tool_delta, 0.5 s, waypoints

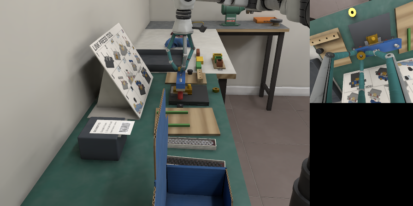R 100 378 1123, -3 100 0, -78 -3 -62, 27, tips 0 -22 199, 16 11 199, -16 11 200. Base. Camera 480, -1 43 90, 100 2 0

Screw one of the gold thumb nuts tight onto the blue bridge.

R499499500500500371502t500499500i501499499m499501500 B500500500
